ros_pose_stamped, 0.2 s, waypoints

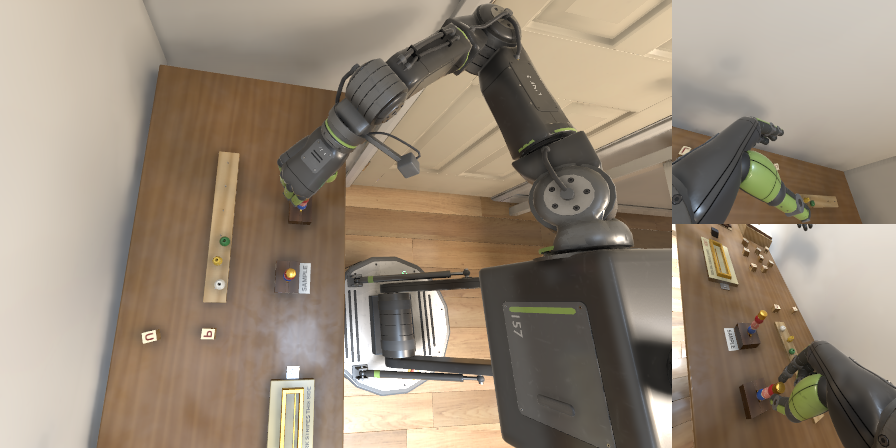R 405 -284 107, 1 0 -100, 77 64 0, 10, tips 16 29 125, 15 62 126, 7 45 70, -9 41 62, -22 41 56. L 591 108 259, -1 -95 -30, -97 -7 24, 96, tips 15 12 123, 21 -106 124, 4 -106 125, -13 -107 122, -28 -104 102. Camera 480 -100 662, -22 -22 -95, -98 5 21
right_pose: {position: {x: 0.4052, y: -0.2836, z: 0.1068}, orientation: {x: 0.422, y: 0.906, z: 0.000, w: 0.004}}
right_gripper: {position: 0.0096}
right_thumb: {thumb_x: 0.0159, thumb_y: 0.0291, thumb_z: 0.1248}
right_index: {index_x: 0.0155, index_y: 0.0624, index_z: 0.1259}
right_middle: {middle_x: 0.0067, middle_y: 0.0450, middle_z: 0.0698}
right_ring: {ring_x: -0.0094, ring_y: 0.0409, ring_z: 0.0624}
right_little: {little_x: -0.0217, little_y: 0.0408, little_z: 0.0557}
left_pose: {position: {x: 0.5912, y: 0.1084, z: 0.2588}, orientation: {x: 0.635, y: -0.497, z: 0.362, w: 0.469}}
left_gripper: {position: 0.0960}
left_thumb: {thumb_x: 0.0150, thumb_y: 0.0120, thumb_z: 0.1231}
left_index: {index_x: 0.0211, index_y: -0.1056, index_z: 0.1242}
left_middle: {middle_x: 0.0040, middle_y: -0.1062, middle_z: 0.1253}
left_ring: {ring_x: -0.0126, ring_y: -0.1069, ring_z: 0.1215}
left_little: {little_x: -0.0281, little_y: -0.1044, little_z: 0.1022}

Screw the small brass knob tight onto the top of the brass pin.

right_pose: {position: {x: 0.4053, y: -0.2836, z: 0.1068}, orientation: {x: 0.423, y: 0.906, z: 0.001, w: 0.004}}
right_gripper: {position: 0.0066}
right_thumb: {thumb_x: 0.0039, thumb_y: 0.0321, thumb_z: 0.1248}
right_index: {index_x: 0.0255, index_y: 0.0594, index_z: 0.1259}
right_middle: {middle_x: 0.0066, middle_y: 0.0449, middle_z: 0.0698}
right_ring: {ring_x: -0.0094, ring_y: 0.0409, ring_z: 0.0625}
right_little: {little_x: -0.0215, little_y: 0.0408, little_z: 0.0558}
left_pose: {position: {x: 0.5913, y: 0.1085, z: 0.2587}, orientation: {x: 0.634, y: -0.497, z: 0.362, w: 0.469}}
